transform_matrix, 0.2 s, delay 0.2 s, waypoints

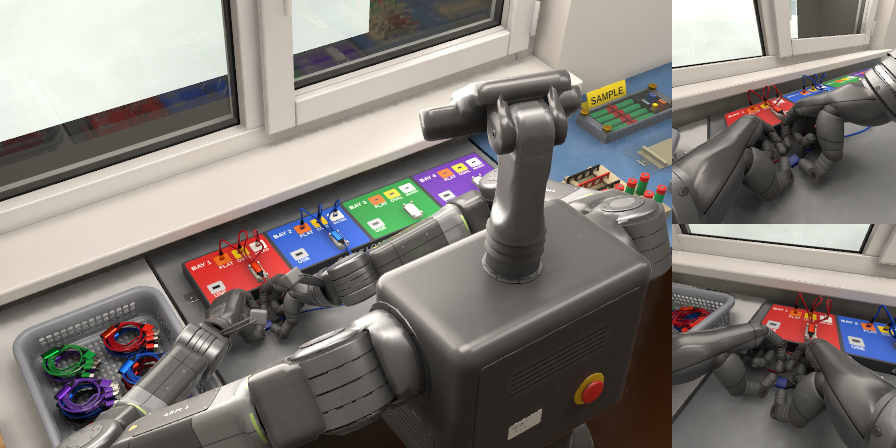R 457 112 4, 4 52 -85, 100 -8 0, 16, tips 17 26 107, 17 69 108, 6 43 74, -10 40 66, -21 39 59. L 465 120 5, 5 -59 -80, -93 26 -25, 0, tips 18 -37 106, 19 -54 108, 7 -43 74, -10 -40 66, -21 -39 60. Base. Camera -482 551 1160, 64 -39 -67, -52 -85 0
right matrix: 0.072 0.996 0.044 0.457 0.848 -0.084 0.523 0.112 0.525 0.000 -0.851 0.004; gripper: 0.016; thumb: 0.017 0.026 0.107; index: 0.017 0.069 0.108; middle: 0.006 0.043 0.074; ring: -0.010 0.040 0.066; little: -0.021 0.039 0.059
left matrix: -0.359 -0.932 0.051 0.465 -0.763 0.261 -0.592 0.120 0.538 -0.251 -0.804 0.005; gripper: 0.000; thumb: 0.018 -0.037 0.106; index: 0.019 -0.054 0.108; middle: 0.007 -0.043 0.074; ring: -0.010 -0.040 0.066; little: -0.021 -0.039 0.060
base: 0.000 0.000 0.000

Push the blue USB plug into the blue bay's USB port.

right matrix: 0.066 0.997 0.039 0.455 0.851 -0.077 0.520 0.113 0.522 -0.001 -0.853 -0.008; thumb: 0.017 0.025 0.107; middle: 0.006 0.043 0.073
left matrix: -0.359 -0.932 0.053 0.464 -0.763 0.260 -0.592 0.121 0.538 -0.253 -0.804 -0.001; thumb: 0.018 -0.042 0.106; index: 0.020 -0.051 0.108; middle: 0.006 -0.044 0.074; ring: -0.010 -0.040 0.065
